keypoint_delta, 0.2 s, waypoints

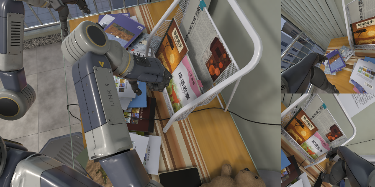R 9 487 244, 10 98 -20, 94 -2 34, 50, tips 15 14 124, 24 79 126, 7 79 126, -10 40 66, -21 40 59. L -236 483 498, 0 100 0, -52 0 -86, 96, tips 15 12 123, 21 -106 124, 4 -106 125, -13 -107 122, -28 -104 102. Camera 851, -3 91 42, 100 4 0

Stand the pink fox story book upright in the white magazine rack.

done
